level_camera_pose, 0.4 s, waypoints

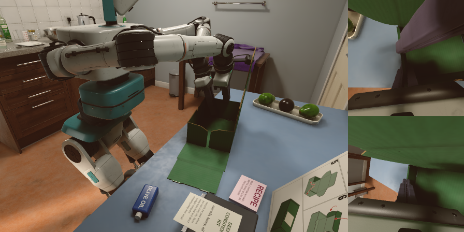R 222 330 770, 28 86 42, -34 50 -79, 1. L 181 406 793, 34 93 -12, -40 2 -92, 9. Base. Camera 438, 0 48 88, 100 -1 0
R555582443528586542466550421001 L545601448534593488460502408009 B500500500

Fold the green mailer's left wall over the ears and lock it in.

R556583442528586543466550421000 L545602448534593488460502408006
